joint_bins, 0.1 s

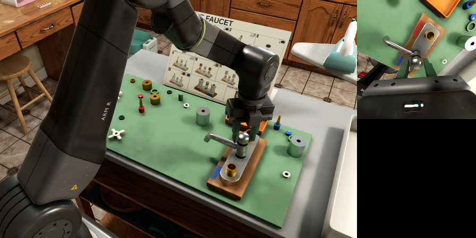R joints 13 43 82 0 55 -54, 553 -184 129, 0 0 -100, 66 -75 0, 38. Torso joints 491. Base. Camera -39 -360 715, 63 41 -66, 55 -84 0

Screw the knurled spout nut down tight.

128 128 128 128 128 88 89 128 128 128 128
